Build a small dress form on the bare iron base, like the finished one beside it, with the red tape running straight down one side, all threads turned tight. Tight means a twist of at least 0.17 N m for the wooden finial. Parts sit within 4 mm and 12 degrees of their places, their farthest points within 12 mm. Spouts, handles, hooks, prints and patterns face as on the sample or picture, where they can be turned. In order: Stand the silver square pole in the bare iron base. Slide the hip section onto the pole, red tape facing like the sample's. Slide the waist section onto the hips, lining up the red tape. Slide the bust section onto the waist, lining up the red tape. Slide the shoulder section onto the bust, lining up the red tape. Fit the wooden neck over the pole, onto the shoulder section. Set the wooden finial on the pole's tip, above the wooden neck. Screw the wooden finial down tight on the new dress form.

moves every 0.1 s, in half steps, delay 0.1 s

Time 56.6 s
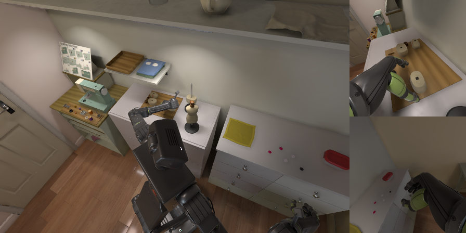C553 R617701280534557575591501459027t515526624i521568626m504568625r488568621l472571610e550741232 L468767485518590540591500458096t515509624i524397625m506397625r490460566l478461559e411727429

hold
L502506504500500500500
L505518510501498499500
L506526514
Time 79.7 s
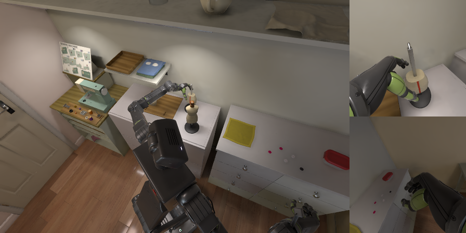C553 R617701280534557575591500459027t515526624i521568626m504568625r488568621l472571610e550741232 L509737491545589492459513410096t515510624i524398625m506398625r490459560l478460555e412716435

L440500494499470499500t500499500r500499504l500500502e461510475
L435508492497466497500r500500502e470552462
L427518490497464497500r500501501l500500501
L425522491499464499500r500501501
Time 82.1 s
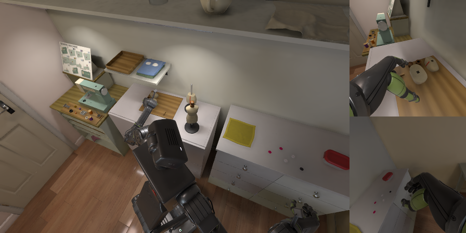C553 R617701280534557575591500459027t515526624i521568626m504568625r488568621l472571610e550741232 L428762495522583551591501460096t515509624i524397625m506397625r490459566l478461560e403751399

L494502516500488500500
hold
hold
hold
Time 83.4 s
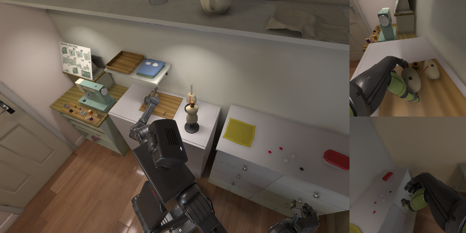C553 R617701280534557575591500459027t515526624i521568626m504568625r488568621l472571610e550741232 L427771507517583553595500470096t515509624i524397625m506397625r490459566l478461560e411751407

hold
hold
hold
Lt500492501i500505500m500505500
hold
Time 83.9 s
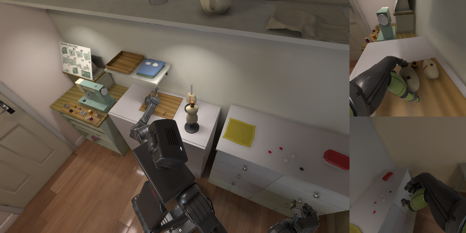C553 R617701280534557575591500459027t515526624i521568626m504568625r488568621l472571610e550741232 L427772508517583554595500470096t515509624i524397625m506397625r490459566l478461560e411751407

Li500505500m500505500
Lt500496500i500505500m500505500
Lt500496500i500505500m500505500
Lt500496500i500505500m500505500
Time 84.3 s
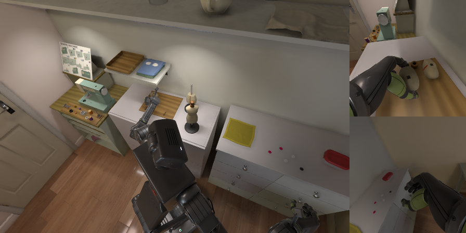C553 R617701280534557575591500459027t515526624i521568626m504568625r488568621l472571610e550741232 L427772508517583553595500470081t515500625i524405625m506404625r490460566l478461560e411751407

Lt500499500i500501500m500505500
Lm500501500
Lt500490501i500504501m500503500r500500499l501500499
Lt501481501i499509501m500507500r500500497l501500497
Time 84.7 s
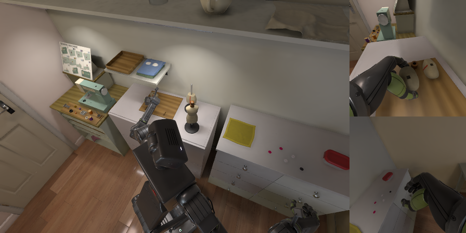C553 R617701280534557575591500459027t515526624i521568626m504568625r488568621l472571610e550741232 L427772508517583553595500470078t515500624i524407625m506407625r490460566l478461560e411751407

Lt501476499i499511500m500511499
Lt501478499i499511500r500500497l501500497
L499492499r500500497l501500497
L499482499e493492505
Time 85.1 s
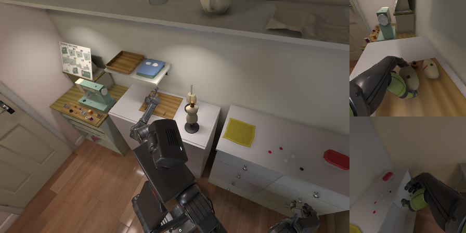C553 R617701280534557575591500459027t515526624i521568626m504568625r488568621l472571610e550741232 L427772508517583553595500470075t515497625i524408625m506407625r490460562l479461556e411751407

L500474500500504500500r500500497l500500498e489488506
L500470500500508500500
L501474499500516500500r500499497l500500498
L503480497500524500500
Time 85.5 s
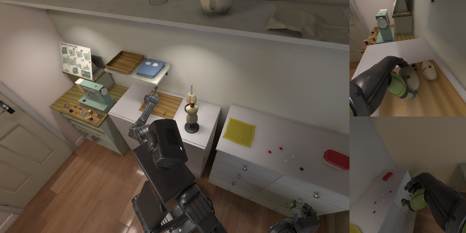C553 R617701280534557575591500459027t515526624i521568626m504568625r488568621l472571610e550741232 L427767508519583553594500466075t515497625i524408625m506407625r490460559l479461554e409749407

L506488497500532500500
L506494497500536500500r499499499l500499499
L507498495500536500500
L508500494500536500500e465486482
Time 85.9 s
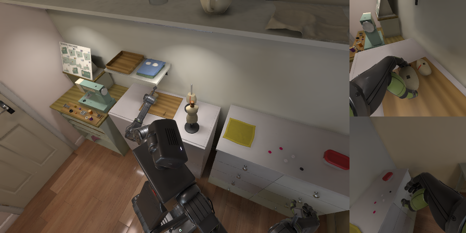C553 R617701280534557575591500459027t515526624i521568626m504568625r488568621l472571610e550741232 L429765507531583547583500445075t515497625i524408625m506407625r490459557l479460552e404748404

L510500495500536497500t500479500r500499499l500499499e465482485
L510500495500536497500
L510502495500536500500
L510504495500538500500
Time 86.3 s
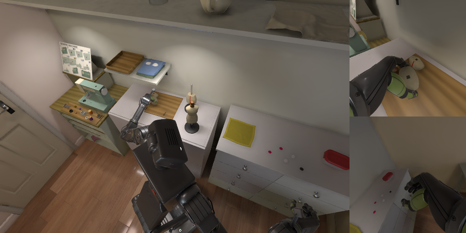C553 R617701280534557575591500459027t515526624i521568626m504568625r488568621l472571610e550741232 L432766506543583536565500424075t515497625i524408625m506407625r490458556l478459551e397744401

L510504495500538500500
L510502495500536500500
L511502497500536500500
L511502497500536500500
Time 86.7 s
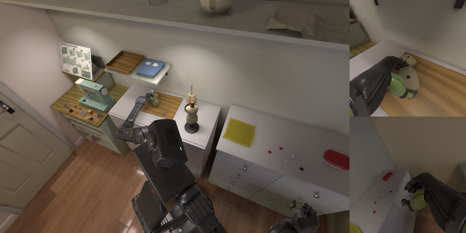C553 R617701280534557575591500459027t515526624i521568626m504568625r488568621l472571610e550741232 L434766504551583523542500409075t515497625i524408625m506407625r490458556l478459551e392740400

L510502498500536500500
L511502497499536499500e485468516
L513502498499538499500
L513502498500538500500
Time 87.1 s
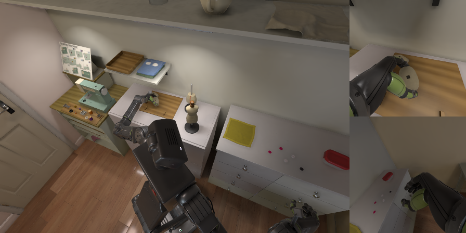C553 R617701280534557575591500459027t515526624i521568626m504568625r488568621l472571610e550741232 L437767503555583509516499401075t515497625i524408625m506407625r490458556l478459551e388734402

L513502495500536500500
L515500495500536500500
L515500495501538499500
L514500497501538499500
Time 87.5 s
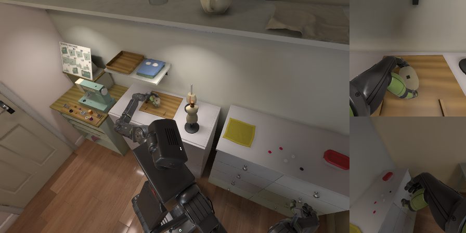C553 R617701280534557575591500459027t515526624i521568626m504568625r488568621l472571610e550741232 L440768502555583493489500401075t515497625i524408625m506407625r490458556l478459551e389731407

L514502497500536500500
L514502497500534500500
L513500495500532500500
L511498497500526500500
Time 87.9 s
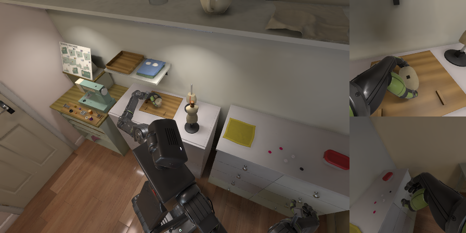C553 R617701280534557575591500459027t515526624i521568626m504568625r488568621l472571610e550741232 L443769501552583478461500408075t515497625i524408625m506407625r490458556l478459551e395729416

L507498498500516500500
L503498497500508500500
hold
hold
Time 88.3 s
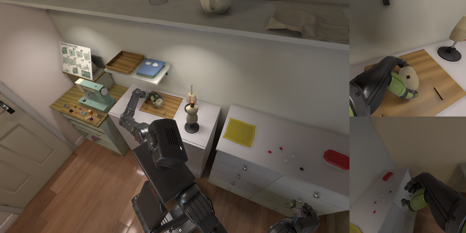C553 R617701280534557575591500459027t515526624i521568626m504568625r488568621l472571610e550741232 L443769501550583474453500412075t515497625i524408625m506407625r490458556l478459551e397728418

hold
L500500500
L500506500
L501508499
L501508499
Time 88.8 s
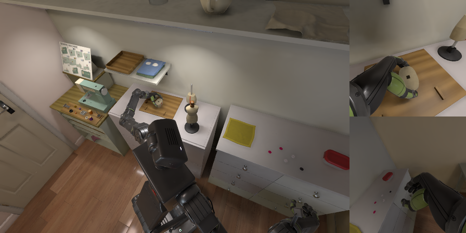C553 R617701280534557575591500459027t515526624i521568626m504568625r488568621l472571610e550741232 L443770501550583474453500412075t515497625i524408625m506407625r490458556l478459551e397728419

L501508499
L500508497
L499508499
L500508500
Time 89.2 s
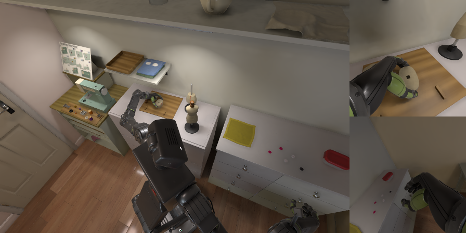C553 R617701280534557575591500459027t515526624i521568626m504568625r488568621l472571610e550741232 L444772501550583474453500412075t515497625i524408625m506407625r490458556l478459551e398729418

L501498499
L499496499
hold
hold
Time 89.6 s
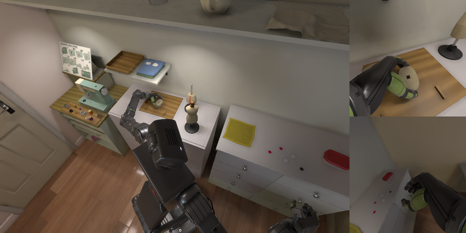C553 R617701280534557575591500459027t515526624i521568626m504568625r488568621l472571610e550741232 L444772501550583474453500412075t515497625i524408625m506408625r490458556l478459551e398730418

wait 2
L500498500499500499500t500484500i499508501m500508500
L500498500498500496500t500495500i500503500m500503500
L500498500497500494500t500501500i500499500m500499500
L499496499497500494500t500503500i500497500m500497500
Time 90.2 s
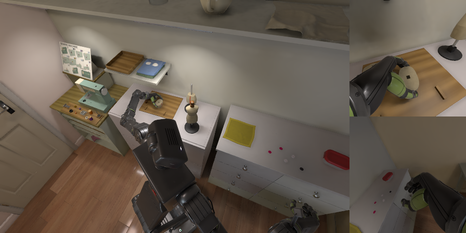C553 R617701280534557575591500459027t515526624i521568626m504568625r488568621l472571610e550741232 L443772501551582473453500411076t515499625i524408625m506407625r490458556l478459551e399730419

L493486502499500499500t500504500i500495500m500495500
L486474506501500501500t500513498i500487498m500487500r500500503l500500503
L483462509503498506500t500511498i500489499m500489500r500501504l500501503
L481460509503494506500t500507499r500500505l501502506
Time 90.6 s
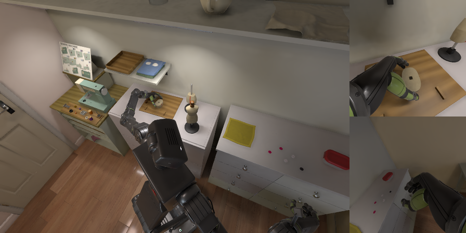C553 R617701280534557575591500459027t515526624i521568626m504568625r488568621l472571610e550741232 L441769502552581473454500411096t515508624i524397624m506397625r490458558l478459553e399728420

L483466506503488506500r500500504
L487476502503480506500r500500504l500500503
L493484496503472506500r500500502l500500502
L498492493502466504500r500500502l500500502
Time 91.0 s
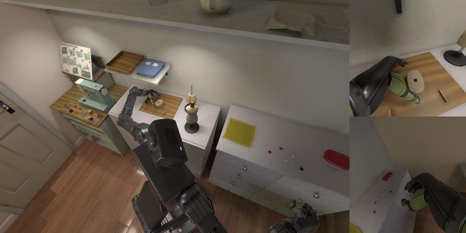C553 R617701280534557575591500459027t515526624i521568626m504568625r488568621l472571610e550741232 L438763503551584481464500407096t515512623i524394624m506393625r490458563l478460558e394726417

L502496491500464506500
L504498490500464506500r500501501
L505500488502462504500r500501501
L507500490502462504500
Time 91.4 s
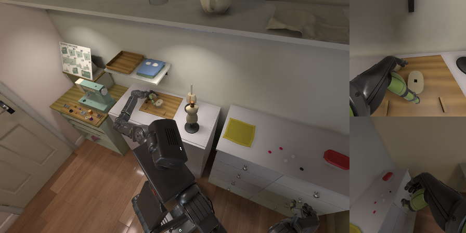C553 R617701280534557575591500459027t515526624i521568626m504568625r488568621l472571610e550741232 L438762502551586495490500400096t515512623i524394624m506393625r490459565l478461559e389728409

L507500490500462506500r500501501
L507500490500462506500
L507500490499462504500e498508490
L507498490499462504500
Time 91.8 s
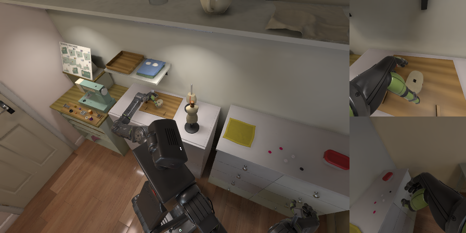C553 R617701280534557575591500459027t515526624i521568626m504568625r488568621l472571610e550741232 L439762500547588509518501402096t515512623i524394624m506393625r490460566l478461559e386730404

L507500490497462506500
L505498491499462504500
L505496491499462504500
L507496493497462506500
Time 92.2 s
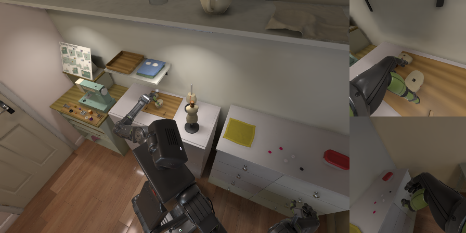C553 R617701280534557575591500459027t515526624i521568626m504568625r488568621l472571610e550741232 L440763499540589521545500411096t515512623i524394624m506393625r490460566l478461559e388733404

L507496493497464506500
L508498491497464506500
L507500490496462504500e522498529
L507498493497462503500e524494533
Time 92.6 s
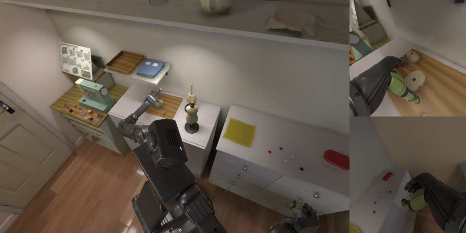C553 R617701280534557575591500459027t515526624i521568626m504568625r488568621l472571610e550741232 L441763497529591529571500429096t515512623i524394624m506393625r490460566l478461559e394734410

L505498494497464503500
L505502494494466503500
L506500497496472502500
L503500497497478503500
